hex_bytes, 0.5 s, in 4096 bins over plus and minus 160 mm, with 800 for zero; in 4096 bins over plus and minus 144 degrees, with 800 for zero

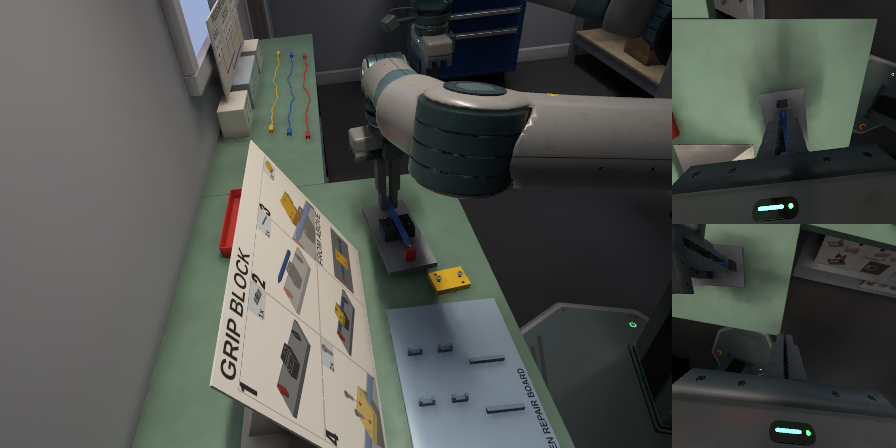R 158 446 898, 0 100 0, -11 0 99, 3. L 55 549 723, 0 100 0, 98 0 21, 11. Base. Camera 597, -6 64 77, 100 9 0

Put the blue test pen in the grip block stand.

800800800800800800FF082F7FB804800800800FFF800800800
